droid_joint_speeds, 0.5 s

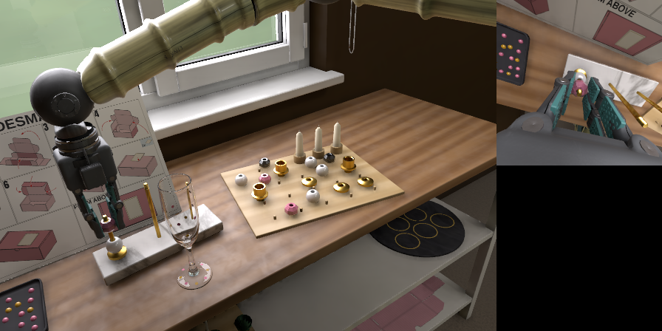R joints 99 3 70 76 105 73 -96, 783 203 873, 0 0 -100, -26 -96 0, 25. Torso joints 614. Camera 207 423 1286, 59 -62 -51, -75 -65 -8

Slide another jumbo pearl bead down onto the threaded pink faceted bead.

[-0.04, -0.01, -0.02, -0.01, -0.03, -0.04, 0.00, 0.64, 0.000]
